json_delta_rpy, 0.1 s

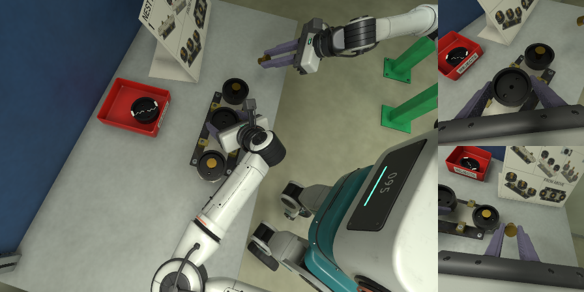R 530 -232 166, 68 13 -72, 39 -90 21, 29. L 517 -5 99, 62 -28 -73, -41 -91 0, 93. Base. Camera 360 260 725, 17 -28 -94, -77 -63 5

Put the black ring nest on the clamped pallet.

{"right": {"grip": 0.15}, "left": {"position": {"x": -0.4, "y": -0.7, "z": -0.4}, "grip": 0.64}}
